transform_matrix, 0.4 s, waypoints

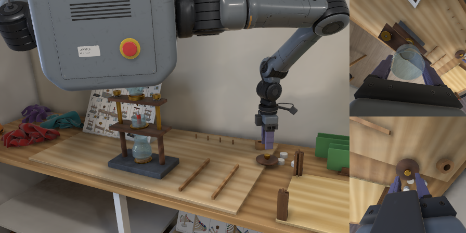R 287 -478 90, 0 0 -100, 100 1 0, 40. L 316 1 386, -1 0 -100, 1 -100 0, 78. Base. Camera -848 -170 611, 94 3 -33, 1 -100 -7
right matrix: -0.008 1.000 -0.002 0.287 1.000 0.008 0.003 -0.478 0.003 -0.002 -1.000 0.090; gripper: 0.040
left matrix: 1.000 0.015 -0.006 0.316 0.015 -1.000 0.004 0.001 -0.006 -0.004 -1.000 0.386; gripper: 0.078
base: 0.000 0.000 0.000

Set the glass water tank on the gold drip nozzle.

left matrix: 1.000 0.015 -0.005 0.316 0.015 -1.000 0.004 0.000 -0.005 -0.004 -1.000 0.375; gripper: 0.068
